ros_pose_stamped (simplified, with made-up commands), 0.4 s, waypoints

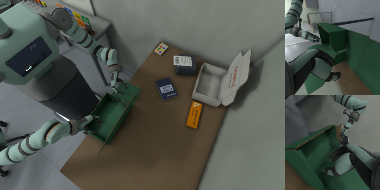R 539 -91 874, 49 3 -87, -4 100 2, 28, tips 13 19 104, 18 59 105, 3 60 106. L 529 155 863, 77 9 -63, -9 100 4, 28, tips 13 -19 104, 18 -59 105, 4 -59 105. Base. Camera 806 -107 1574, -22 37 -90, 85 53 1
right_pose: {position: {x: 0.5386, y: -0.0909, z: 0.8739}, orientation: {x: -0.018, y: 0.968, z: 0.013, w: 0.252}}
right_gripper: {position: 0.0280}
right_thumb: {thumb_x: 0.0126, thumb_y: 0.0187, thumb_z: 0.1043}
right_index: {index_x: 0.0180, index_y: 0.0589, index_z: 0.1051}
right_middle: {middle_x: 0.0033, middle_y: 0.0596, middle_z: 0.1056}
left_pose: {position: {x: 0.5290, y: 0.1554, z: 0.8629}, orientation: {x: -0.034, y: 0.902, z: 0.036, w: 0.430}}
left_gripper: {position: 0.0279}
left_thumb: {thumb_x: 0.0127, thumb_y: -0.0189, thumb_z: 0.1043}
left_index: {index_x: 0.0177, index_y: -0.0594, index_z: 0.1050}
left_middle: {middle_x: 0.0035, middle_y: -0.0594, middle_z: 0.1053}
base: {forward: 0.0000, left: 0.0000, turn_left: 0.000}

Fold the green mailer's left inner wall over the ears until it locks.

right_pose: {position: {x: 0.5396, y: -0.0544, z: 0.8274}, orientation: {x: -0.029, y: 0.982, z: 0.042, w: 0.185}}
right_gripper: {position: 0.0282}
right_thumb: {thumb_x: 0.0128, thumb_y: 0.0187, thumb_z: 0.1044}
right_index: {index_x: 0.0179, index_y: 0.0583, index_z: 0.1051}
right_middle: {middle_x: 0.0038, middle_y: 0.0599, middle_z: 0.1055}
left_pose: {position: {x: 0.4663, y: 0.2099, z: 0.8353}, orientation: {x: -0.039, y: 0.863, z: -0.002, w: 0.504}}
left_gripper: {position: 0.0280}
left_thumb: {thumb_x: 0.0127, thumb_y: -0.0185, thumb_z: 0.1045}
left_index: {index_x: 0.0177, index_y: -0.0595, index_z: 0.1050}
left_middle: {middle_x: 0.0035, middle_y: -0.0595, middle_z: 0.1053}
base: {forward: 0.0001, left: 0.0001, turn_left: 0.000}
